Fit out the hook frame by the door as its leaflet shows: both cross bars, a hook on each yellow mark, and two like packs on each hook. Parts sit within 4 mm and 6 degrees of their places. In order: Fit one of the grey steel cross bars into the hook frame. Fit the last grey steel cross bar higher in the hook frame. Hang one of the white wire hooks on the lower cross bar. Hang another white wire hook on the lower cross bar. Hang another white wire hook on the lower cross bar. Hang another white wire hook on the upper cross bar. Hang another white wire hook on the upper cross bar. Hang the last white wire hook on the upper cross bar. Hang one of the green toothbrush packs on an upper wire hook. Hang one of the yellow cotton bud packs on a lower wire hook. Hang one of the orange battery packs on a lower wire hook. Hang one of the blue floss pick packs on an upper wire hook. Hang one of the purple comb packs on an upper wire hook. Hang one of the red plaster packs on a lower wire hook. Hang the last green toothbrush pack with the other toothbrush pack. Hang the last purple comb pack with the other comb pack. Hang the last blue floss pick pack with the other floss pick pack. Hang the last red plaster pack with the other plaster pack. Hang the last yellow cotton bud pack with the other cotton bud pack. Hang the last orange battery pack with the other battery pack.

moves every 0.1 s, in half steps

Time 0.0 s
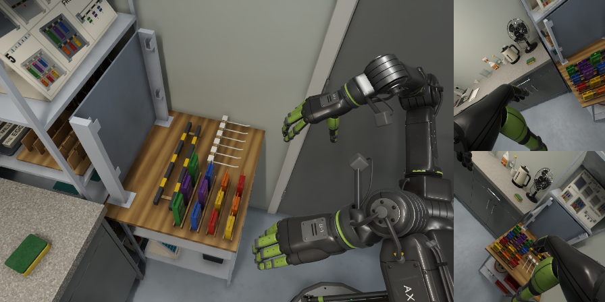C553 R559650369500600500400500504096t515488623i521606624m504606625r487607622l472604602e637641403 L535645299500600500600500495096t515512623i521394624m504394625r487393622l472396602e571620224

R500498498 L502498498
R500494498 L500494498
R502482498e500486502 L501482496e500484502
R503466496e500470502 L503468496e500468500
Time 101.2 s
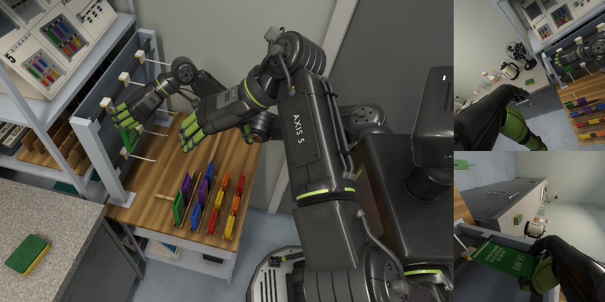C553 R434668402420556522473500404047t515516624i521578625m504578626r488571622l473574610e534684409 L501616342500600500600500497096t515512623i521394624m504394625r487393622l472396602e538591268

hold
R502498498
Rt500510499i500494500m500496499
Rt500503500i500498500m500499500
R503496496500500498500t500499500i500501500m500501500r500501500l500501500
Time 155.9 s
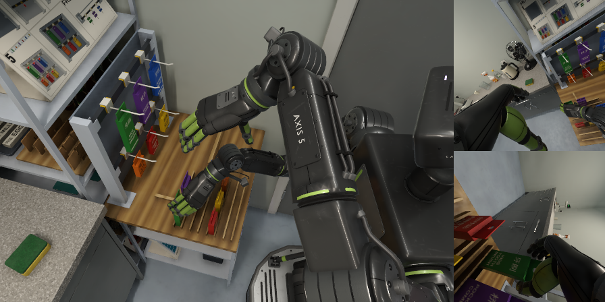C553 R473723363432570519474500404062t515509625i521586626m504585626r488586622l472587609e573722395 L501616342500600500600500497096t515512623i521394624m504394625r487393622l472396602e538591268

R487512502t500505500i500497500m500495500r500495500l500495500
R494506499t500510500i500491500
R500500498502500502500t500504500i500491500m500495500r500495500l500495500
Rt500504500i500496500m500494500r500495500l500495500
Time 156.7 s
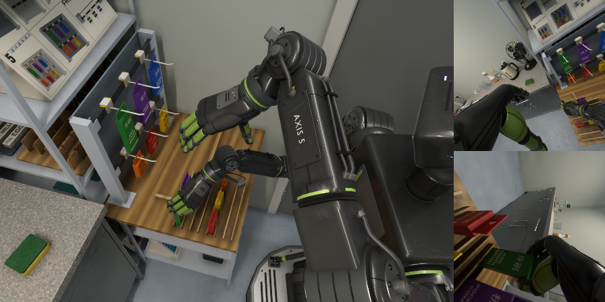C553 R470726364431570518474499404048t515516625i521579626m504579625r488574622l472576609e573722394 L501616342500600500600500497096t515512623i521394624m504394625r487393622l472396602e538591269

R502496498t501517497i499489499m500493499r500498500l500498500
R502488498r500497500
R502476498i499488498r500498500l500498500
R500456500i500489498
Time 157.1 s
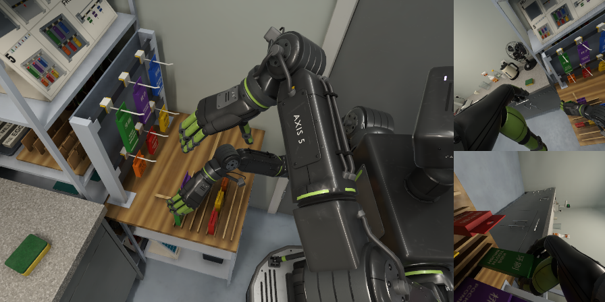C553 R470724364431570518474499404046t515517624i521578626m503579625r488572622l472574609e572721395 L501616342500600500600500497096t515512623i521394624m504394625r487393622l472396602e538591269

R498438502
R490422508t500515498i500491499
R483414517t500514498m501495499e442470508
R477408528e435462509
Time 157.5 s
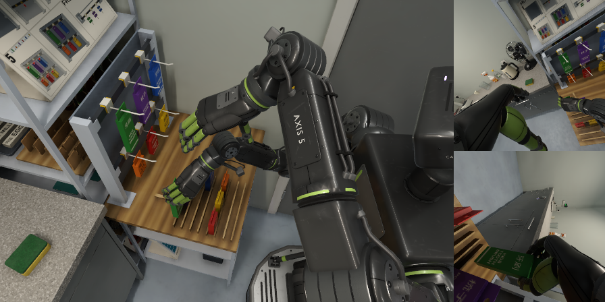C553 R469711366431570518474499404047t515517625i521578625m504578625r488572622l472574609e563717397 L501616342500600500600500497096t515512623i521394624m504394625r487393622l472396602e538591269

R473404536t500513498i500492499e432456517
R478404545e435450525
R485408552t501512498e442448529
R494410558
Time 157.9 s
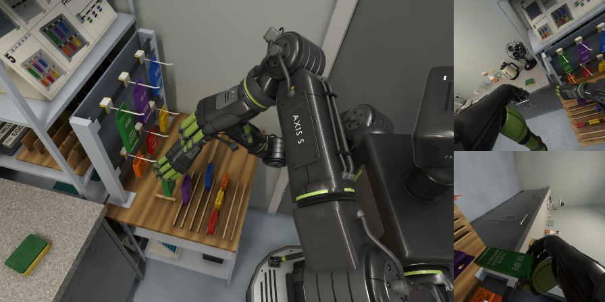C553 R464691374431570518474499403047t515517625i521578626m504578625r488572622l472574609e550707402 L500616342500600500600500497096t515512623i521394624m504394625r487393622l472396602e538591268

R499414563i499493499
R494418568
R487426565
R475440552
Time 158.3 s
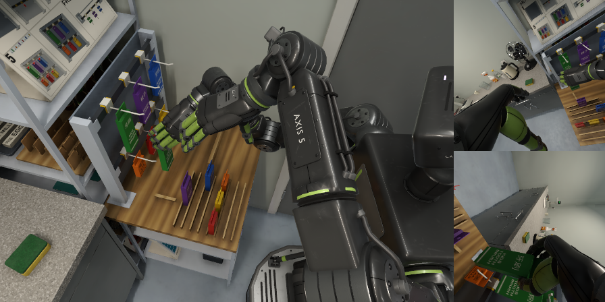C553 R462672390431570518474499403047t515516624i521578625m504578625r488572622l472574609e542695410 L501616343500600500600500497096t515512623i521394624m504394625r487393622l472396602e538591268

R466456541
R472476523
R480488509502502500500
R492494501t500514498i500492499m500495499
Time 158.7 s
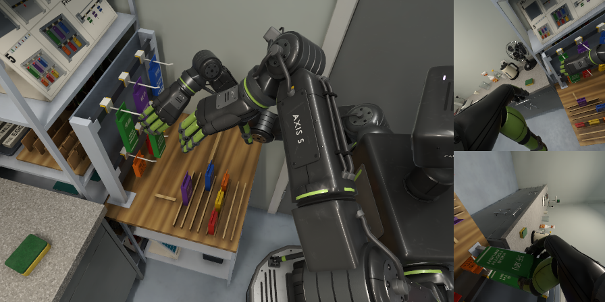C553 R455666397431570518474500404047t515516624i521578625m504578625r488572622l472574609e538688412 L500616342500600500600500497096t515512623i521394624m504394625r487393622l472396602e538591268

hold
hold
R494498499500500502500
R486498500502500502500e492496490
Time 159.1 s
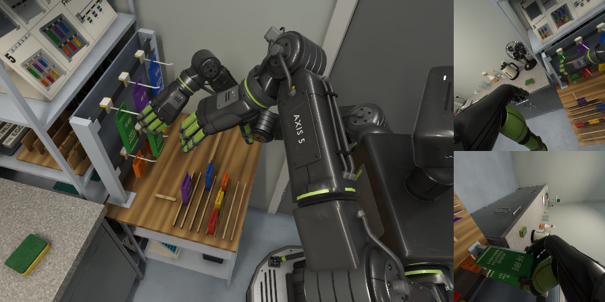C553 R454666397431570519473500404047t515516624i521578625m504578625r488572622l472574609e537688412 L501616342500600500600500497096t515512623i521394624m504394625r487393622l472396602e538591268

R480496501
R477496504
R475502506
R473508505
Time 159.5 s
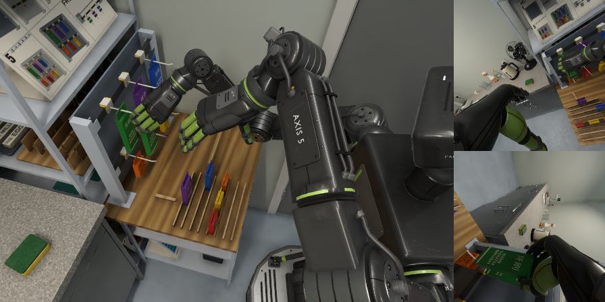C553 R449667398431570519473500404047t515516624i521578625m504578625r488572622l472574609e535685411 L501616342500600500600500497096t515512623i521394624m504394625r487393622l472396602e538591268

R471504505
R473498505t501513498
R477496504
R481496503
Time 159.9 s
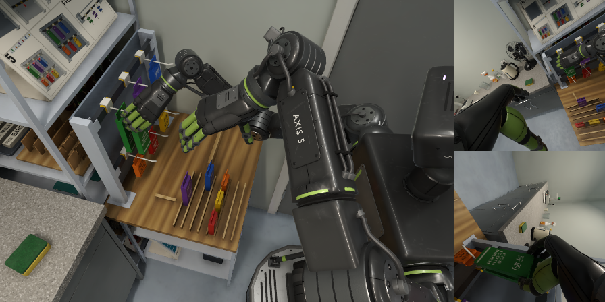C553 R442667400431570519473500404047t515516624i521578625m504578625r488572622l472574609e533682410 L501616342500600500600500497096t515512623i521394624m504394625r487393622l472396602e538591268

R487500502
R494500501
hold
hold
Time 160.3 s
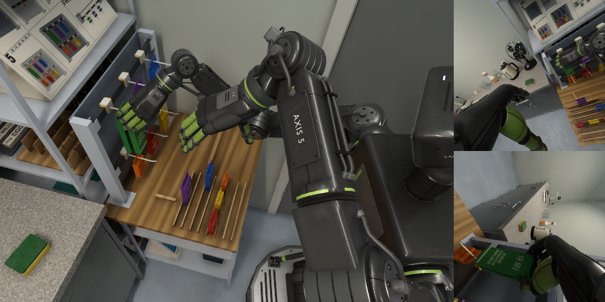C553 R440668400431569519473500404047t515516624i521578625m504578625r488572622l472574609e532681410 L501616342500600500600500497096t515512623i521394624m504394625r487393622l472396602e538591268

hold
R505498497
R505500495t501510499i500494500m500496500
Rt500503500i500498500m500499500
R503496496498500498500t500499500i500501500m500501500r500501500l500501500
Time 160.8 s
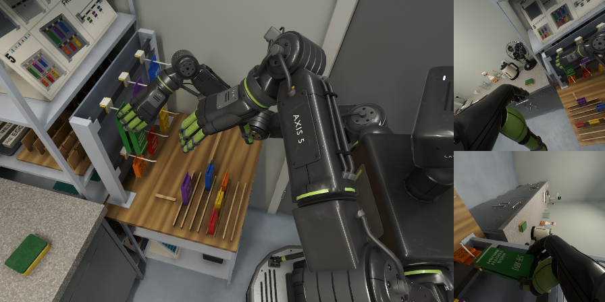C553 R440668400431570519473500404048t515516625i521579626m504579626r488572622l472574609e532682409 L501616342500600500600500497096t515512623i521394624m504394625r487393622l472396602e538591268

R502496498500500500500t500497500i500503500m500503500r500504500l500504500
R505494497t500495500i500505500m500505500r500506500l500506500
R509492497t500492500i500508500m500507500r500512500l501510500
R515486495t500494500i500504500m500504500r500511500
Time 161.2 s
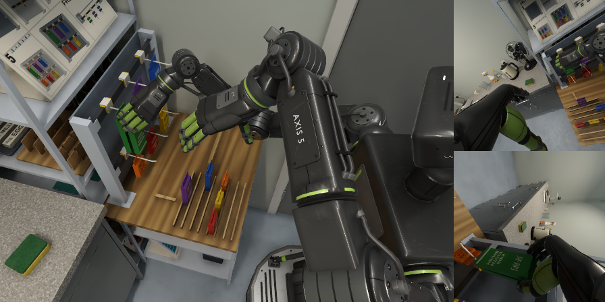C553 R441668400431570519473500404058t515511625i521584626m504584626r488578622l472580609e532681410 L501616342500600500600500497096t515512623i521394624m504394625r487393622l472396602e538591268

R526486490t500497500
R537492486t500501500m500499500r500502500l500503500
R545514484t500501500
R554542479
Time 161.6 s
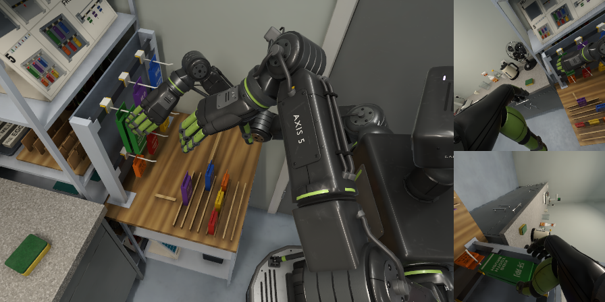C553 R449669397431569519473500404062t515509625i521586626m504585626r488585622l473587609e535686411 L501616342500600500600500497096t515512623i521394624m504394625r487393622l472396602e538591268

R561564476e550572494
R561574474e559576490
R562580472e565574489
R562582470
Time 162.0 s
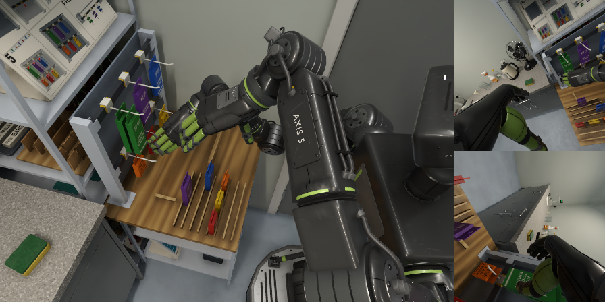C553 R462685392431569519473500404062t515509625i521586626m504585626r488585622l473587609e548702409 L501616342500600500600500497096t515512623i521394624m504394625r487393622l472396602e538591268

R562582470
R560582472
R560582472498498498500e582554482
R560582472e583548476
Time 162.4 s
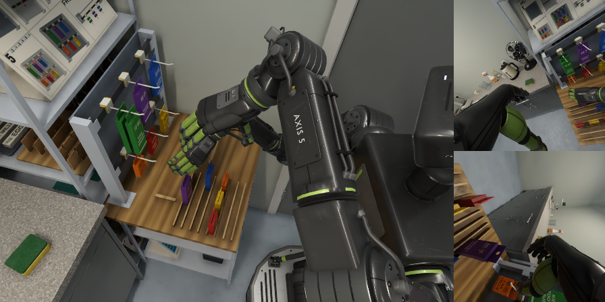C553 R475704386431570518474500403062t515509625i521585626m504585626r488585622l473587609e565715406 L501616342500600500600500497096t515512623i521394624m504394625r487393622l472396602e538591268

R557580473
R549576476
R531568483
R512554490
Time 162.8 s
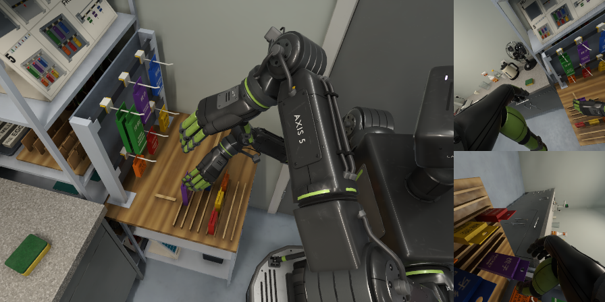C553 R483719382431570518474500403062t515509625i521585626m504585626r488585622l473587609e582722403 L501616342500600500600500497096t515512623i521394624m504394625r487393622l472396602e538591268

R497536495
R492520501
R494506501
hold
